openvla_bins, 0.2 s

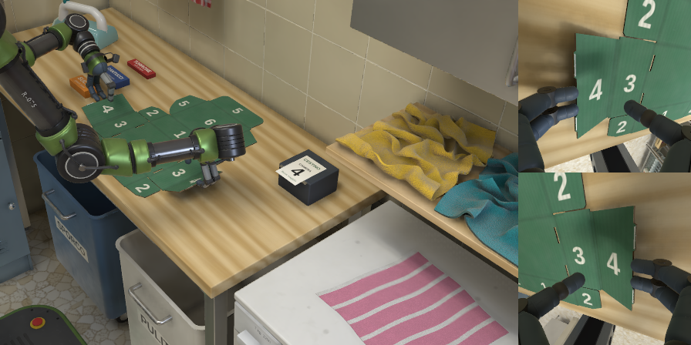R -173 -2 1733, -27 56 78, 59 74 -33, 53, tips 0 -32 129, 12 38 132, -12 38 132. L -468 -220 2004, 21 91 34, 62 15 -77, 52, tips 0 31 129, 12 -38 131, -12 -38 131. Base. Camera 1102, 3 -80 -60

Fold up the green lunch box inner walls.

120 118 132 129 128 128 83 128 128 128 128 126 128 128 126 128 136 130 117 126 129 128 82 128 128 128 128 131 127 128 130 127 128 128 128
